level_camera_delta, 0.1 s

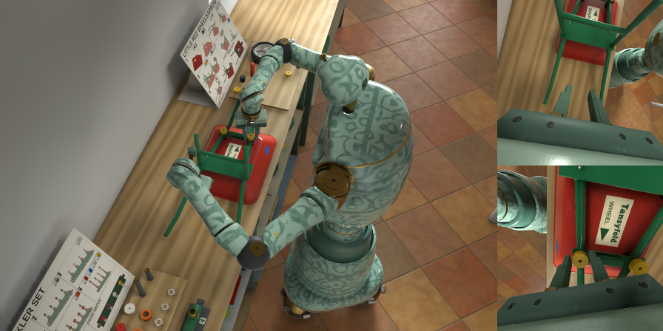R 11 1435 1197, 0 100 0, -100 0 -9, 33. L -152 1305 878, 13 91 40, 95 0 -31, 30. Base. Camera 2391, 0 80 59, 100 0 0

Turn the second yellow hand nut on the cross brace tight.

R500500500500441500500 L500500500 B500500500
